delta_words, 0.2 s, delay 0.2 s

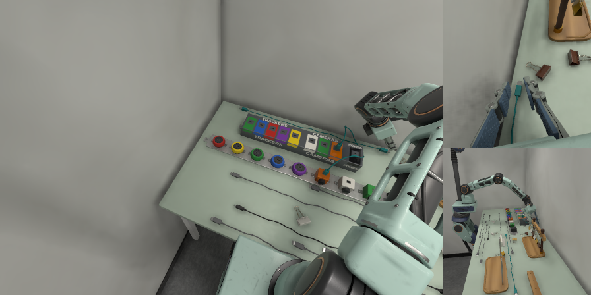R 690 656 491, 71 71 -3, -4 0 -100, 31. Base. Camera 725, 0 82 58, 100 0 0

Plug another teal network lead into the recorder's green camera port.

R right 3 down 27 away 8 cw 1 close 3 B500500500
